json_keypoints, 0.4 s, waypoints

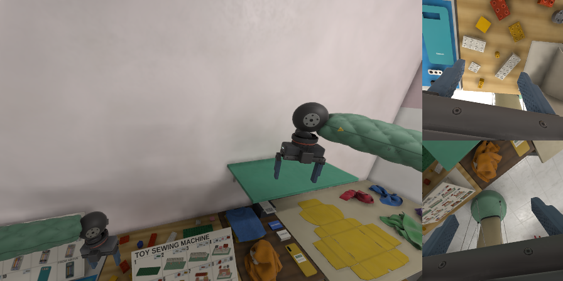R 610 -197 581, 0 0 -100, 0 -100 0, 110. L 438 509 191, -4 -2 -100, 29 -96 0, 80. Base. Camera 152 19 873, 92 16 -35, 17 -99 0
{"right": {"points": [610.3, -197.2, 701.2, 610.1, -132.5, 581.1, 610.1, -262.5, 581.3]}, "left": {"points": [442.9, 510.6, 311.3, 452.6, 460.7, 191.7, 423.7, 556.5, 191.2]}, "base": [0.0, 0.0, 0.000]}

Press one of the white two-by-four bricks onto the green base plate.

{"right": {"points": [610.5, -197.3, 701.2, 610.4, -132.4, 581.1, 610.4, -262.4, 581.2]}, "left": {"points": [412.8, 542.1, 212.0, 424.2, 493.2, 92.1, 399.5, 590.1, 91.9]}}
